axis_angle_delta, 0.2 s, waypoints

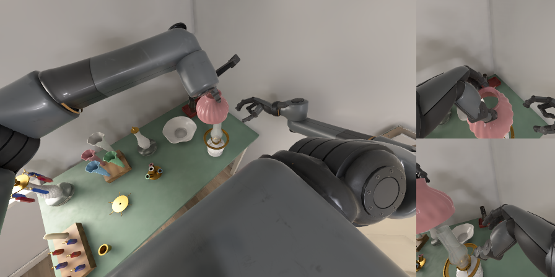R 380 -446 282, 33 71 -62, 93 -35 10, 55, tips 17 11 124, 27 82 125, 6 83 125, -13 40 67. L 434 -303 434, -3 -48 -88, -100 8 -1, 54, tips 17 -9 124, 27 -80 125, 6 -78 125, -14 -43 56. Base. Camera 106 -42 772, 44 -32 -84, -59 -80 0

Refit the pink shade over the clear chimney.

right position: 0.0 0.0 0.0; rotation: -0.07 0.44 -0.89 0.3; gripper: 5.5; thumb: 0.0 0.0 0.0; index: 0.0 0.0 0.0; middle: 0.0 0.0 0.0; ring: 0.0 0.0 0.0
left position: -1.7 -1.8 -2.9; rotation: -0.19 0.12 -0.98 0.8; gripper: 3.9; thumb: 0.1 -1.5 -0.1; index: 0.0 0.7 -0.1; middle: -0.1 0.8 -0.2; ring: 0.0 0.0 0.0
base: 0.0 0.0 0.0
